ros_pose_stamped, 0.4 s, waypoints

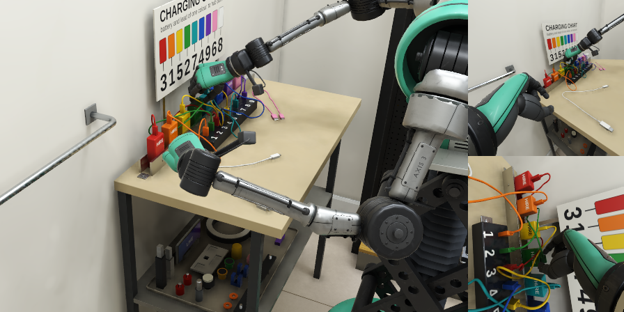R 662 -100 104, 48 -27 -83, 68 72 16, 11, tips 15 28 124, 15 65 126, 6 43 74, -10 40 66, -21 39 59. L 456 304 162, 7 -62 -78, -79 45 -42, 8, tips 15 -31 125, 15 -64 125, 6 -44 74, -10 -40 66, -21 -39 60. Base. Camera 23 1179 744, 33 -80 -50, -92 -40 4
right_pose: {position: {x: 0.6619, y: -0.1004, z: 0.1040}, orientation: {x: 0.375, y: 0.881, z: -0.032, w: 0.287}}
right_gripper: {position: 0.0106}
right_thumb: {thumb_x: 0.0148, thumb_y: 0.0283, thumb_z: 0.1243}
right_index: {index_x: 0.0154, index_y: 0.0645, index_z: 0.1256}
right_middle: {middle_x: 0.0058, middle_y: 0.0433, middle_z: 0.0742}
right_ring: {ring_x: -0.0099, ring_y: 0.0400, ring_z: 0.0664}
right_little: {little_x: -0.0214, little_y: 0.0394, little_z: 0.0592}
left_pose: {position: {x: 0.4559, y: 0.3040, z: 0.1625}, orientation: {x: 0.426, y: -0.842, z: 0.308, w: 0.116}}
left_gripper: {position: 0.0078}
left_thumb: {thumb_x: 0.0147, thumb_y: -0.0308, thumb_z: 0.1248}
left_index: {index_x: 0.0152, index_y: -0.0636, index_z: 0.1253}
left_middle: {middle_x: 0.0064, middle_y: -0.0436, middle_z: 0.0743}
left_ring: {ring_x: -0.0097, ring_y: -0.0399, ring_z: 0.0662}
left_little: {little_x: -0.0211, little_y: -0.0391, little_z: 0.0598}
base: {forward: 0.0000, left: 0.0000, turn_left: 0.000}

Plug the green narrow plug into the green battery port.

right_pose: {position: {x: 0.6619, y: -0.1005, z: 0.1040}, orientation: {x: 0.375, y: 0.881, z: -0.033, w: 0.287}}
right_gripper: {position: 0.0000}
right_thumb: {thumb_x: 0.0148, thumb_y: 0.0357, thumb_z: 0.1243}
right_index: {index_x: 0.0165, index_y: 0.0551, index_z: 0.1257}
right_middle: {middle_x: 0.0056, middle_y: 0.0432, middle_z: 0.0743}
right_ring: {ring_x: -0.0107, ring_y: 0.0400, ring_z: 0.0661}
right_little: {little_x: -0.0212, little_y: 0.0394, little_z: 0.0591}
left_pose: {position: {x: 0.4559, y: 0.3039, z: 0.1625}, orientation: {x: 0.426, y: -0.842, z: 0.308, w: 0.116}}
left_thumb: {thumb_x: 0.0151, thumb_y: -0.0315, thumb_z: 0.1248}
left_index: {index_x: 0.0149, index_y: -0.0629, index_z: 0.1256}
left_middle: {middle_x: 0.0063, middle_y: -0.0437, middle_z: 0.0744}
left_ring: {ring_x: -0.0098, ring_y: -0.0401, ring_z: 0.0655}
left_little: {little_x: -0.0209, little_y: -0.0392, little_z: 0.0599}
base: {forward: 0.0000, left: 0.0001, turn_left: 0.000}
